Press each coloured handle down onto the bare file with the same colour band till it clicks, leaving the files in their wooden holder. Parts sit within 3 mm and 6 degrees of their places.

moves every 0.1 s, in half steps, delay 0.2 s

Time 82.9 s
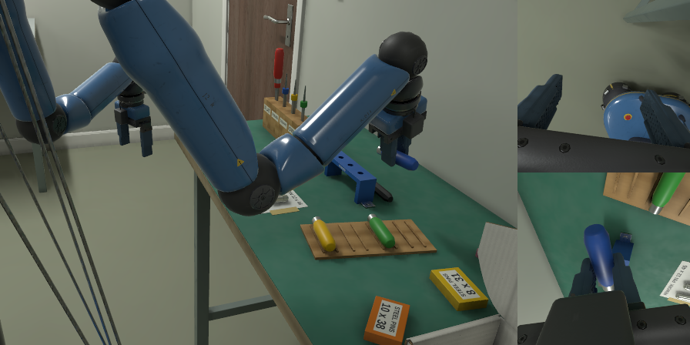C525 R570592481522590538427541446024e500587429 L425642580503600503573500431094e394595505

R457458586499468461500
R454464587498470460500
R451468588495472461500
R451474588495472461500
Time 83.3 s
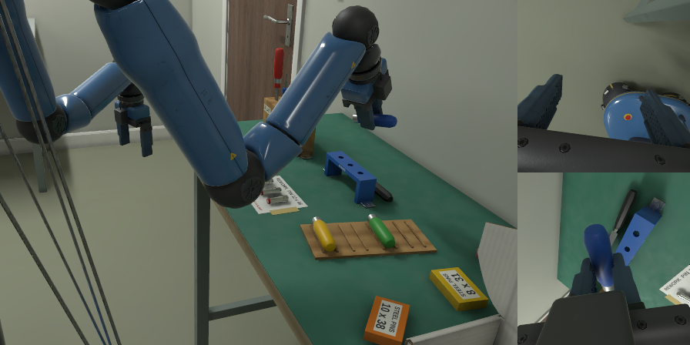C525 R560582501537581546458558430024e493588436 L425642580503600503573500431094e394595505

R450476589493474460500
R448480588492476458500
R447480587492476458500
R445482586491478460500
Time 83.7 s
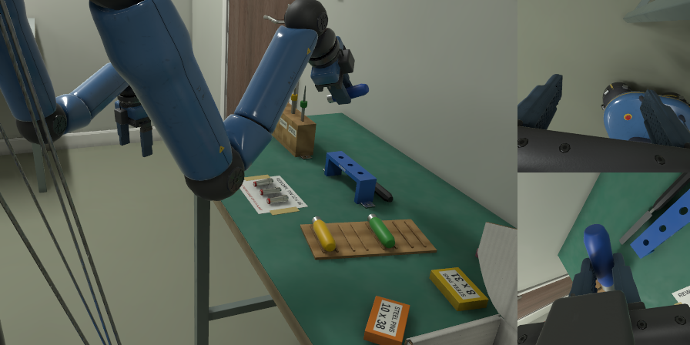C525 R549576521551570551493562422024e485588442 L425642580503600503573500431094e394595505

R445484586489480459500
R445486586487480458500
R445486586486482457500
R447488587486484457500
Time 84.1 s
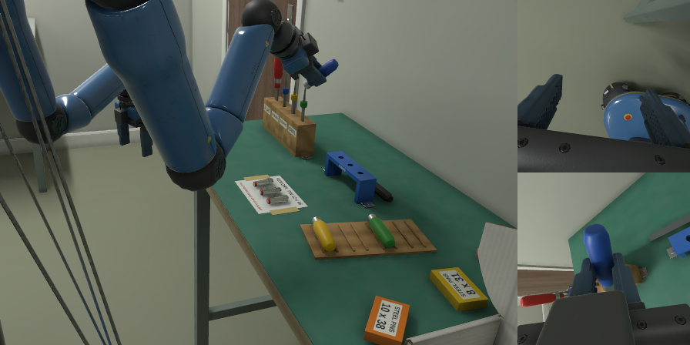C525 R537572540562556555525552418024e477587449 L425642580503600503573500431094e394595505

R448492588485486458500
R453498591483488457500
R464502594481490456500
R484506593482492459500
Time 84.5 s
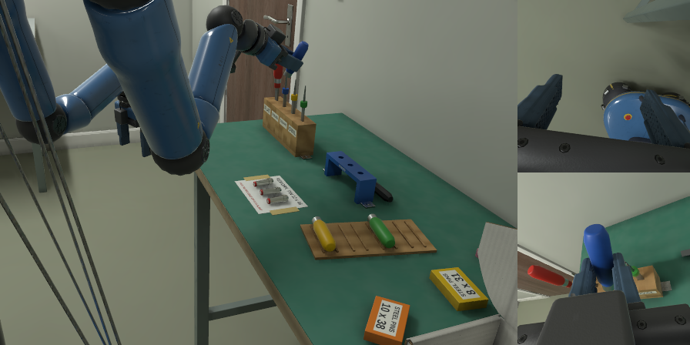C525 R525570560572540557548529418024e470582458 L425642580503600503573500431094e394595505

R502508588483492464500
R521510562490494479500
R533510534497498491500
R526506512
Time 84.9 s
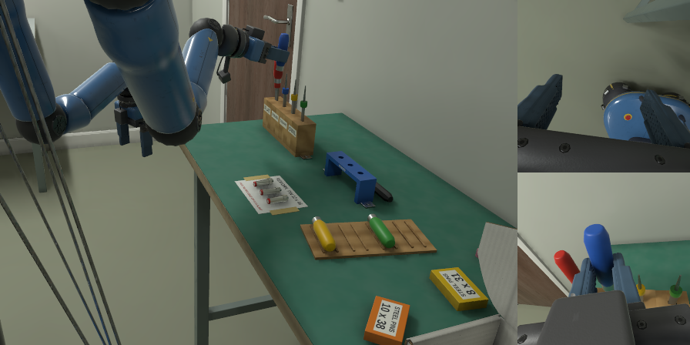C525 R523572581578525557559501419024e469573470 L425642580503600503573500431094e394595505

hold
hold
hold
R501506498
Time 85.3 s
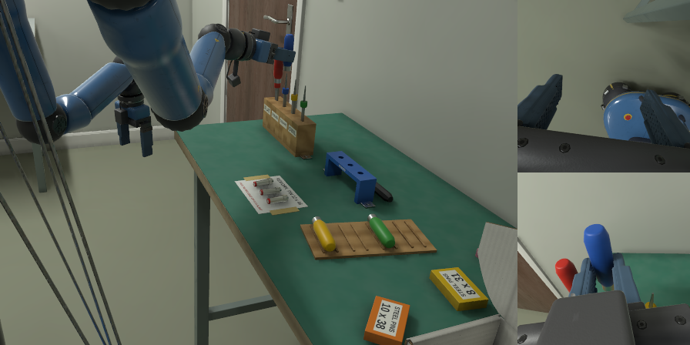C525 R526573583579524557559500419024e470571471 L425642580503600503573500431094e394595505

R501514498
R501518498
R499522497
R498530499
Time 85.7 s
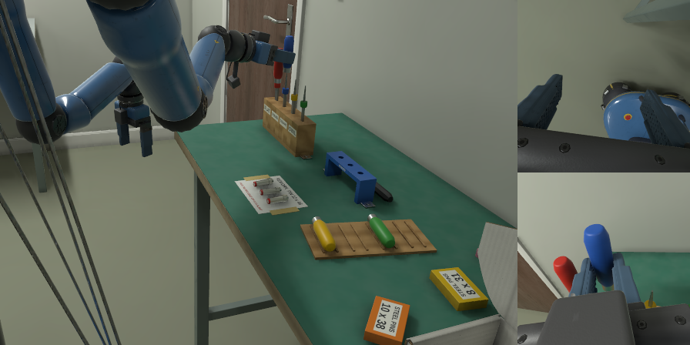C525 R526575583579524557559500419024e470572471 L425642580503600503573500431094e394595505

R500536500
R500534500
R500532500499500502500
R500526500498500503500
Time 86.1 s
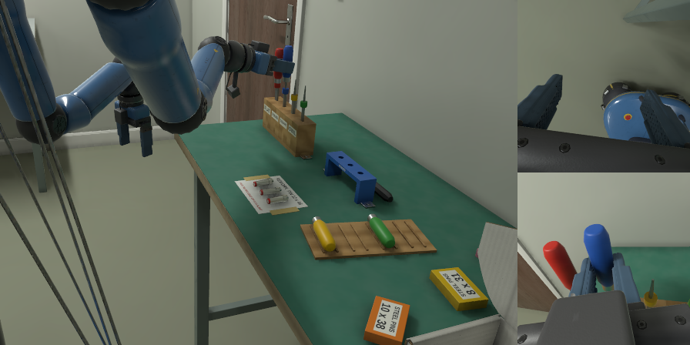C525 R526582583579524557559500419024e470572470 L425642580503600503573500431094e394595505

R501524498
R501530498497500505500
R503536499
R503536502493502507500
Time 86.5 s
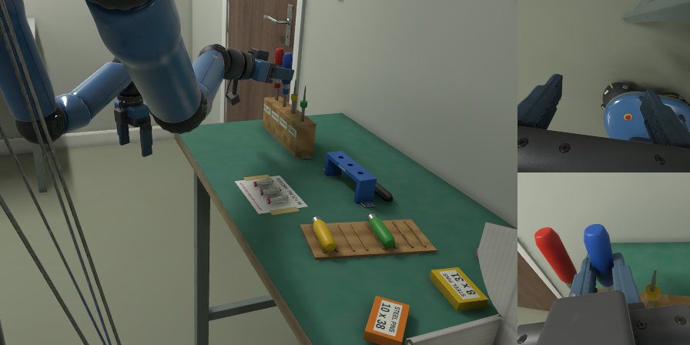C525 R526585583579523557559501419024e470572470 L425642580503600503573500431094e394595505

hold
R503526499497500505500
R502514497498500503500
R501502498
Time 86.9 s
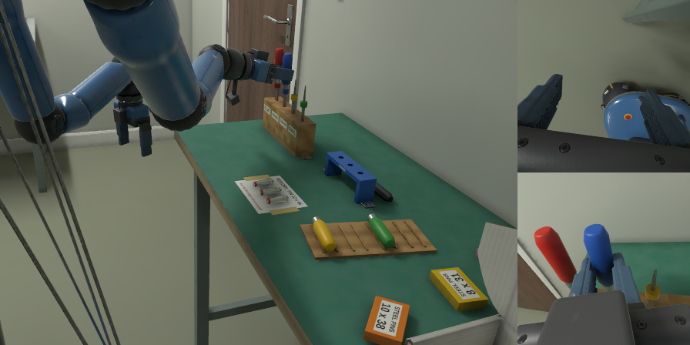C525 R526585583579524557558500419024e470572471 L425642579503600503573500431094e394595505

R500492500497500501500
R498488499
hold
R499494497
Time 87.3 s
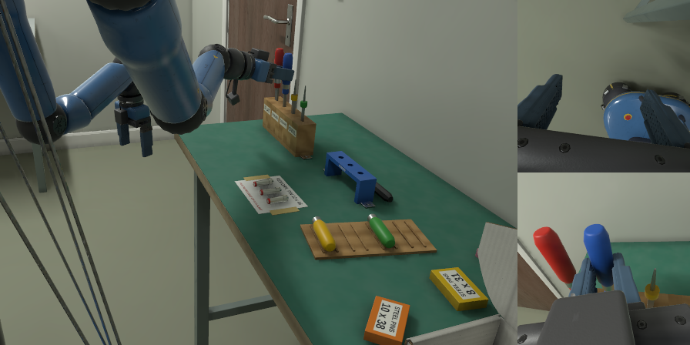C525 R526584583579525556558500419024e470572470 L425642580503600503573500431094e394595505

hold
hold
R500504500
R500510500500500500520
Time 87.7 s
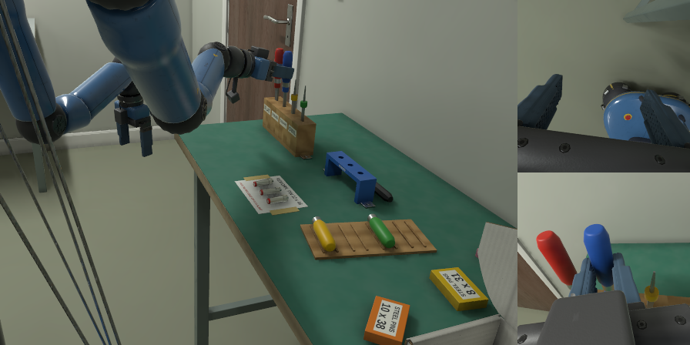C525 R526584583579524557558500419024e470572470 L425642580503600503573500431094e394595505

hold
R499502497
hold
hold
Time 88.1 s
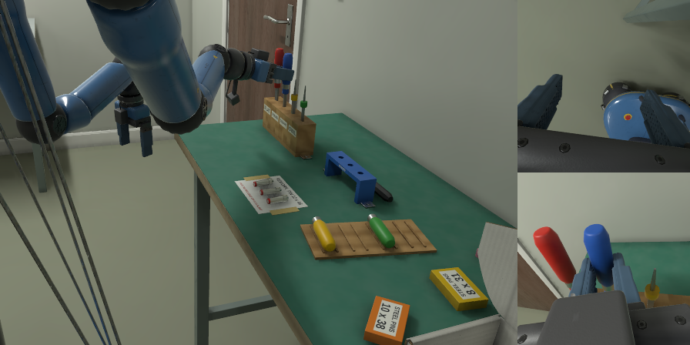C525 R526585583579524557558500419025e470572470 L425642580503600503573500431094e394595505

hold
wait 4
R499498502
hold
hold
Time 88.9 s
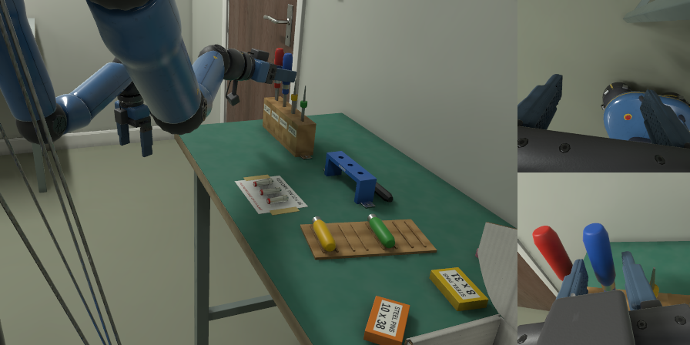C525 R526585583579524557558500419044e470572470 L425642580503600503573500431094e394595505

hold
R484490487
R467480473501500503500
R451472458510502514500
R447468443520502528500
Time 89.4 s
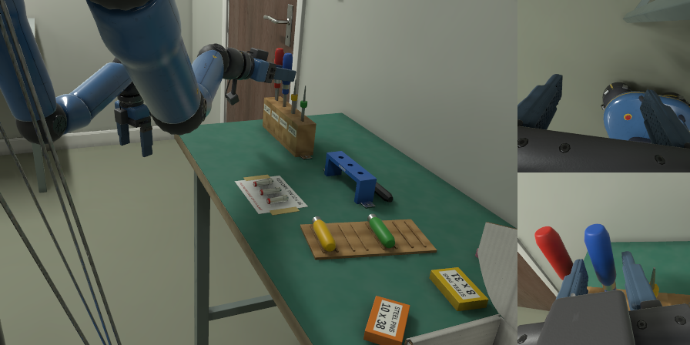C525 R524584581579525557558500419044e468575467 L425642580503600503573500431094e394595505

R463480425525504538500
R488496410528506545500
R510510403528508548500
R524518403527512549500
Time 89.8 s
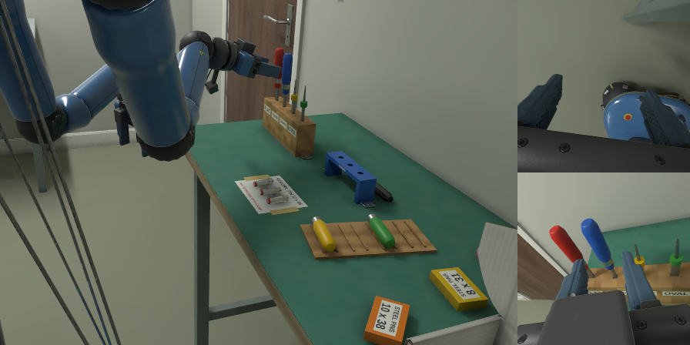C525 R514579564572536560552531420044e466585454 L425642580503600503573500431094e394595505

R528522404526514551500
R527522405524514550500
R526522404523516549500
R527522402520518549500
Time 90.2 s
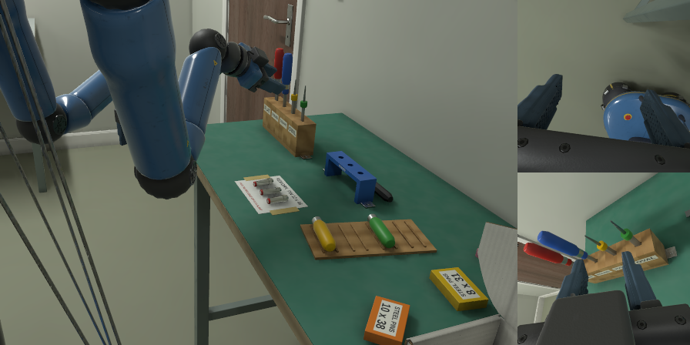C525 R519583545562548562530559425044e469593437 L425642580503600503573500431094e394595505

R527522402519518551500
R526522404517520550500
R526522404515522549500
R526522404514522550500
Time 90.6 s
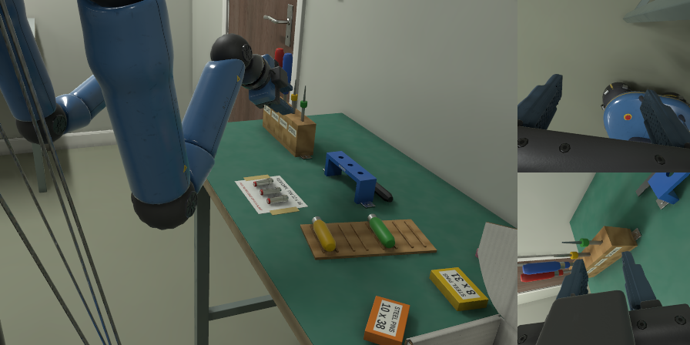C525 R524587524549559563495575434044e470597423 L425642580503600503573500431094e394595505

R526522404513524549500
R523524405508526549500
R520528405505526549500
R520530405505528549500
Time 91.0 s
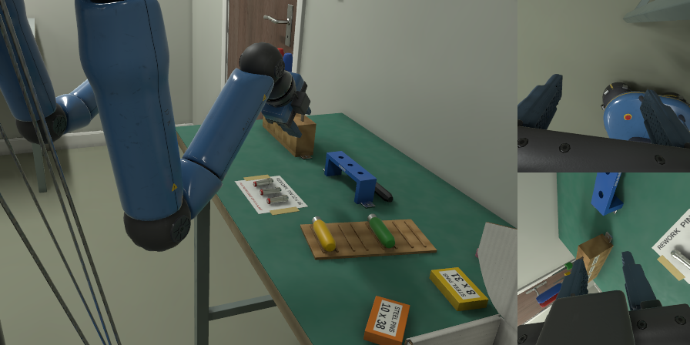C525 R530592502536569563455572447044e468598414 L425642580503600503573500431094e394595505

R520532405504528548500
R517536406502528547500
R516540405499530548500
R515542406498532547500
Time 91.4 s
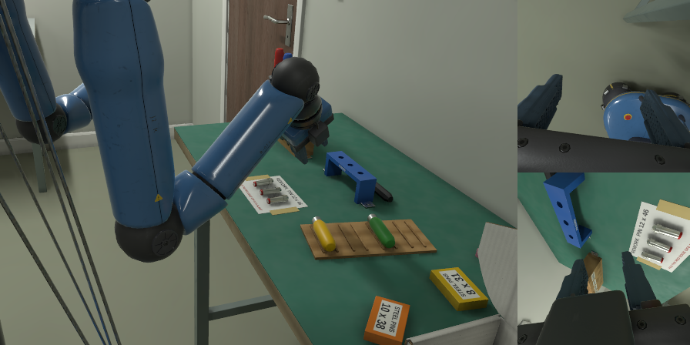C525 R534599481520577560422550462044e466598409 L425642580503600503573500431094e394595505

R513544412496530543500
R510542420493526539500
R508534438494518527500
R507526457497510512500
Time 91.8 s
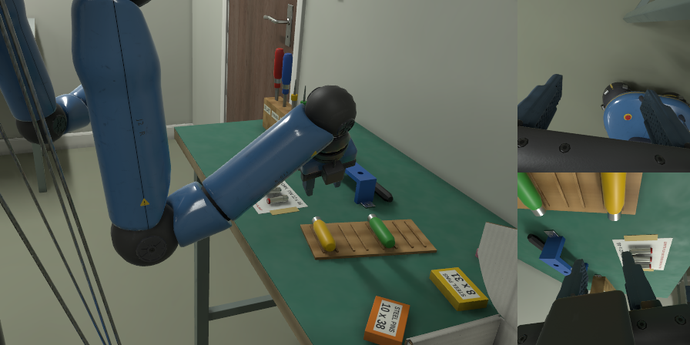C525 R537608461506583556403519482044e467598408 L425642580503600503573500431094e394595505

R503514478498504503500
hold
R500500500
hold
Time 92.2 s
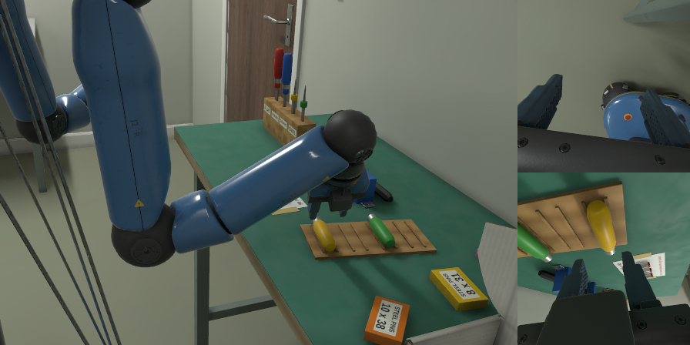C525 R538613453502584554401509489044e466598407 L425642580503600503573500431094e394595505

hold
hold
R499512504498498503500
R498526511496496507500
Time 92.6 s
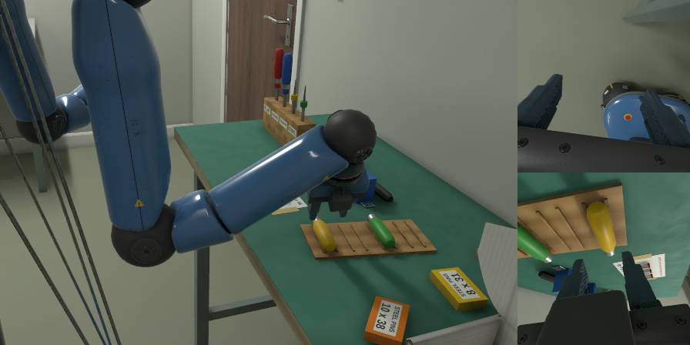C525 R538613453502584554401509489044e466598407 L425642580503600503573500431094e394595505

R497536512494494508500
R496540509493494510500
R496536507494496508500
R498526503498498506500
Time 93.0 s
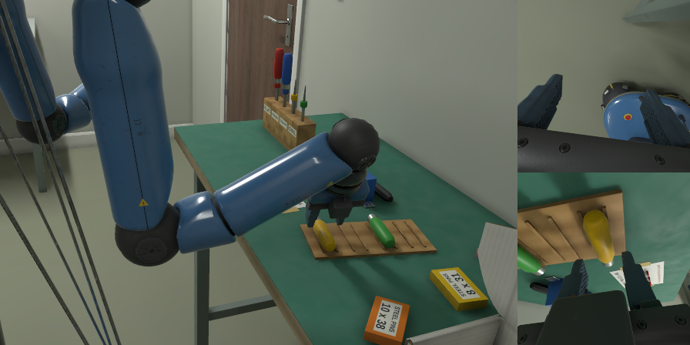C525 R537620455494586550401502484044e468598408 L425642580503600503573500431094e394595505

R499512502
R500502500
hold
R500500500498500499460
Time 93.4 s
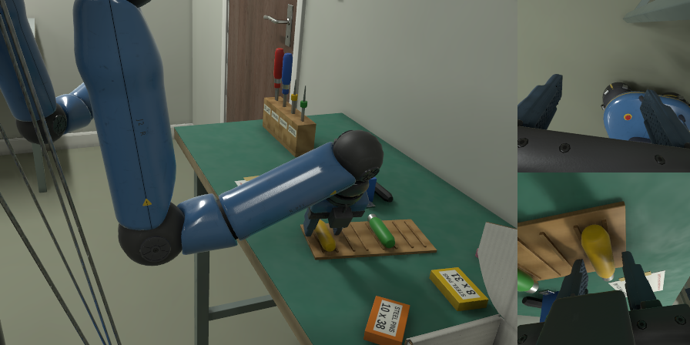C525 R537624456491586550401499484044e468598408 L425642580503600503573500431094e394595505

R500500500500500500460
R498500499500500500460
hold
R500500500500500500462
hold
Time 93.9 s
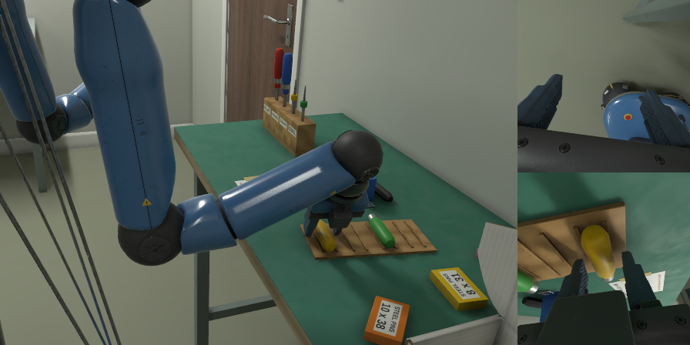C525 R537624455492587549401500484031e468598408 L425642580503600503573500431094e394595505

hold
hold
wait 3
R500474500501498496500
R501448503502496489500
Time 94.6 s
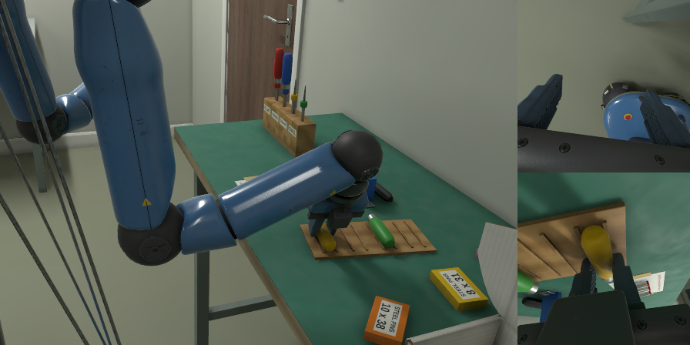C525 R537624455491587549401500484024e468598408 L425642580503600503573500431094e394595505

R500428514503490473500
R500416529503482459500
R497414548501476455500
R495416564497472455500
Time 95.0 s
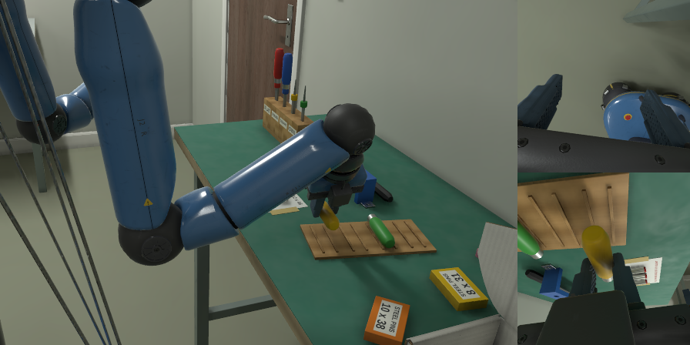C525 R537609459505586551405519476024e468598409 L425642580503600503573500431094e394595505

R495422576494470455500
R493430582490470457500
R490440587486472459500
R488448590483474460500
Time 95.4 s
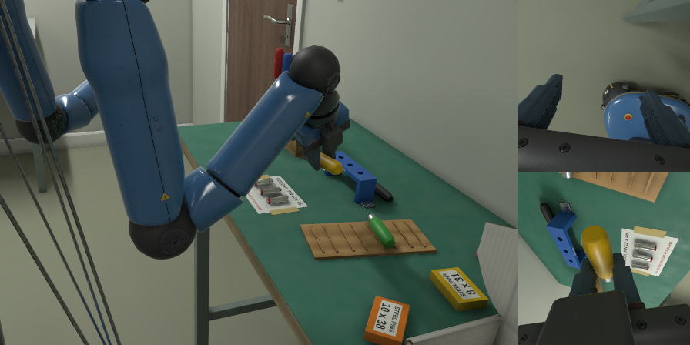C525 R536592475523584549425547454024e474597414 L425642580503600503573500431094e394595505

R487456595482474462500
R485462598481474461500
R484470600479474459500
R483474601478476461500
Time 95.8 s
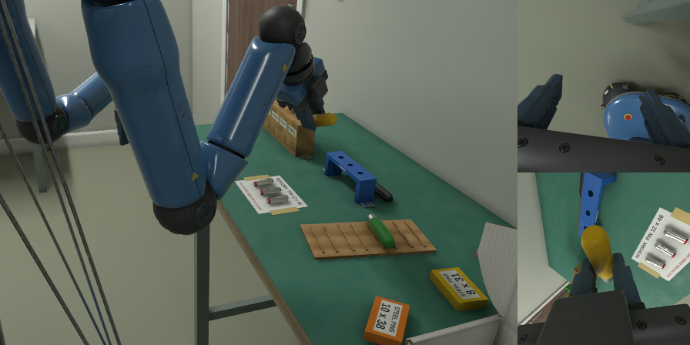C525 R533582496539581544453558434024e478594428 L425642580503600503573500431094e394595505

R481478600478476461500
R478482601476478460500
R478484601475480462500
R478484601472480462500
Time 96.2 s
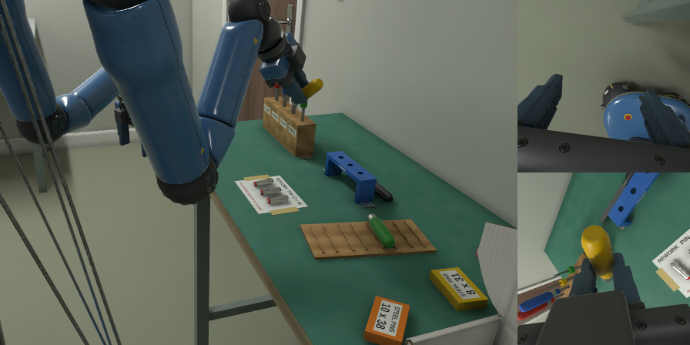C525 R528577519556574538484554417024e476589444 L425642580503600503573500431094e394595505

R481488600471480464500
R483490601470482466500
R489492603467484466500
R496494603467484466500
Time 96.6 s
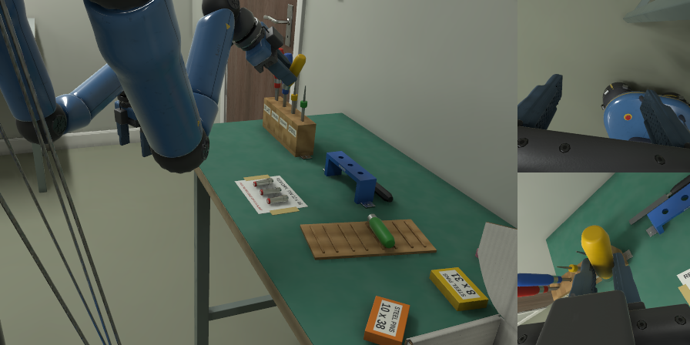C525 R524574542570564531510535407024e471581459 L425642580503600503573500431094e394595505

R511500599466486468500
R528504588468488472500
R540508563481492482500
R540510534492496494500
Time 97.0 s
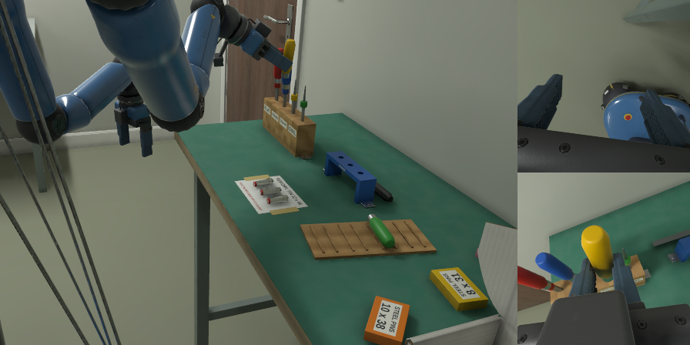C525 R525573564582551524525505403024e469568475 L425642580503600503573500431094e394595505

R528508512
R513504499500500500500
hold
hold
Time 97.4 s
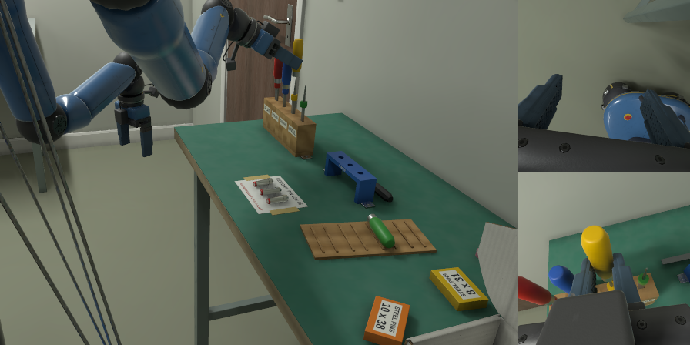C525 R531575569583550524527500404024e471563478 L425642580503600503573500431094e394595505

R500506500
R502514501
R501518498
R501522498
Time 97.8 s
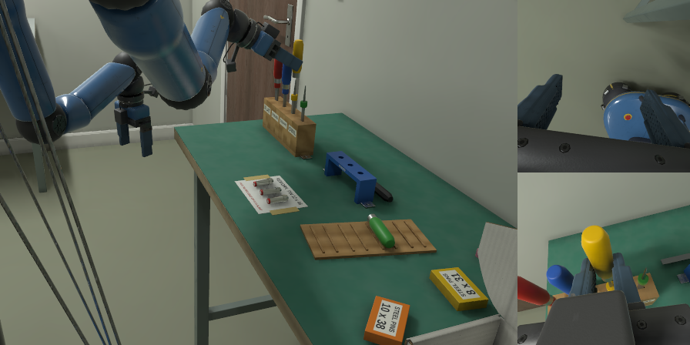C525 R530576569583550524527500404024e471563478 L425642580503600503573500431094e394595505

R500530500
R500536500
R498536499
R500532500502500501500
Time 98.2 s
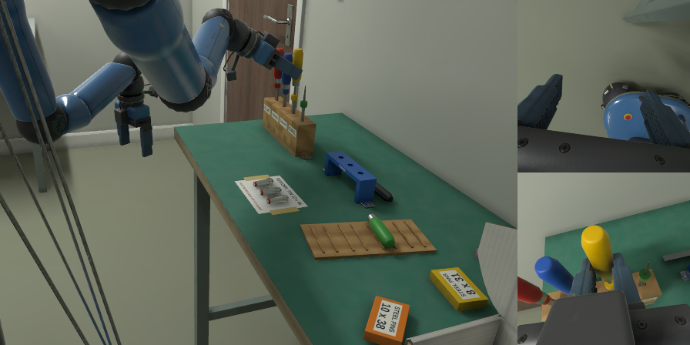C525 R531583569583550524527500404024e471565477 L425642580503600503573500431094e394595505

R500528500501500503500
R501524498499500504500
R501530498498500506500
R503538499496500507500
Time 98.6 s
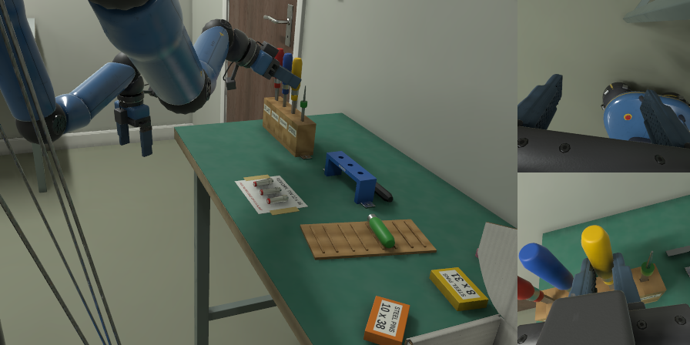C525 R530586569584549524527501404024e471565477 L425642580503600503573500431094e394595505

hold
hold
R503526499496500507500
R503514499497500505500
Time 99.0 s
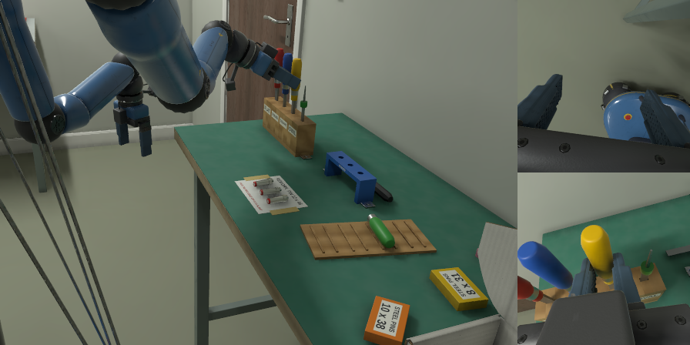C525 R530587569584549524527501404024e471565477 L425642579503600503573500431094e394595505

R503502499498500503500
R501490498
hold
R498490499
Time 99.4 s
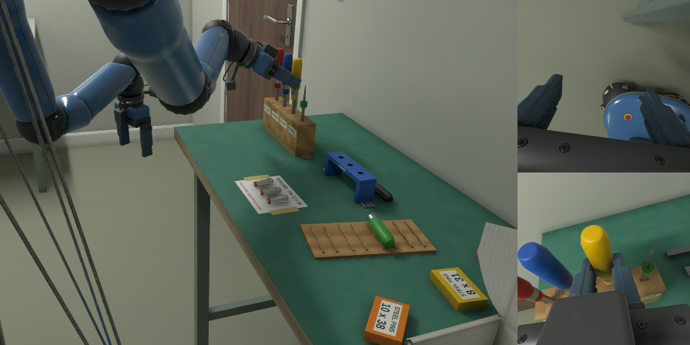C525 R531586569583550524527501404024e471565476 L425642580503600503573500431094e394595505

hold
hold
hold
R500506500
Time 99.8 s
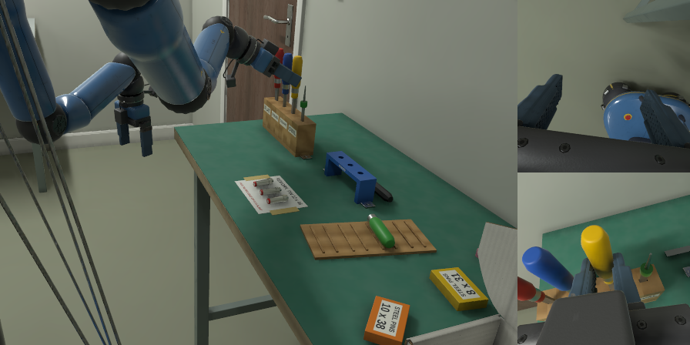C525 R531585569583550524527501404024e471565477 L425642580503600503573500431094e394595505

R500512500501500498520
hold
R499502497
hold
